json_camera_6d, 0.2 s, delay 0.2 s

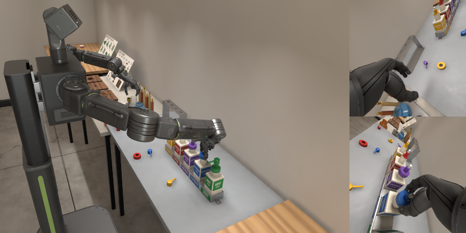R 129 167 1160, -4 90 43, -4 -44 90, 33, tips 12 16 105, 20 61 105, 6 61 105, -8 33 55, -18 33 49. L -263 -139 1625, -4 89 45, -100 -5 1, 45, tips 12 -11 104, 20 -68 105, 5 -68 106, -8 -34 55, -18 -33 50. Base. Camera 829, 4 -89 -45
{"right": {"position": [0.129, 0.167, 1.160], "rotation": [-0.998, -0.017, -0.057, -0.044, -0.436, 0.899], "gripper": 0.033, "thumb": [0.012, 0.016, 0.105], "index": [0.020, 0.061, 0.105], "middle": [0.006, 0.061, 0.105], "ring": [-0.008, 0.033, 0.055], "little": [-0.018, 0.033, 0.049]}, "left": {"position": [-0.263, -0.139, 1.625], "rotation": [-0.032, 0.451, -0.892, -0.999, -0.051, 0.010], "gripper": 0.045, "thumb": [0.012, -0.011, 0.104], "index": [0.020, -0.068, 0.105], "middle": [0.005, -0.068, 0.106], "ring": [-0.008, -0.034, 0.055], "little": [-0.018, -0.033, 0.050]}, "base": [0.000, 0.000, 0.000]}

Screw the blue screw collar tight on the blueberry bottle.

{"right": {"position": [0.127, 0.168, 1.158], "rotation": [-0.681, -0.357, 0.639, 0.731, -0.276, 0.625], "gripper": 0.017, "thumb": [0.014, 0.031, 0.101], "index": [0.019, 0.052, 0.103], "middle": [0.005, 0.052, 0.103], "ring": [-0.008, 0.033, 0.051], "little": [-0.018, 0.033, 0.046]}, "left": {"position": [-0.263, -0.139, 1.624], "rotation": [-0.032, 0.452, -0.892, -0.999, -0.050, 0.010], "gripper": 0.045, "thumb": [0.012, -0.010, 0.104], "index": [0.020, -0.068, 0.105], "middle": [0.005, -0.068, 0.106], "ring": [-0.008, -0.034, 0.055], "little": [-0.018, -0.033, 0.050]}, "base": [0.000, 0.000, 0.000]}
